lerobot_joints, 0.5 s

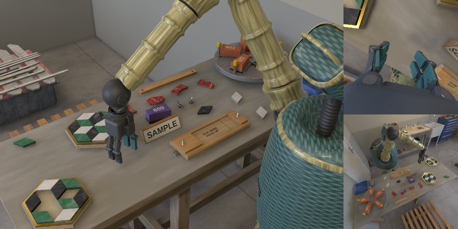R joints 153 12 27 112 -28 -52 69, 647 -79 124, -1 0 -100, -50 -87 0, 65. Torso joints 484. Base. Camera 412 883 1039, 6 -78 -62, -100 -7 0
{"j1.pos": 153.4, "j2.pos": 12.3, "j3.pos": 27.3, "j4.pos": 112.0, "j5.pos": -28.0, "j6.pos": -52.4, "j7.pos": 68.8, "grip.pos": 58, "t1.pos": 484.3, "forward.pos": 0.0, "left.pos": 0.0, "turn_left.pos": 0.0}

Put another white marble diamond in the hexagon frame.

{"j1.pos": 153.6, "j2.pos": 12.4, "j3.pos": 27.3, "j4.pos": 112.1, "j5.pos": -28.0, "j6.pos": -52.4, "j7.pos": 68.7, "grip.pos": 58, "t1.pos": 484.3, "forward.pos": -8.9, "left.pos": 1.1, "turn_left.pos": -14.5}
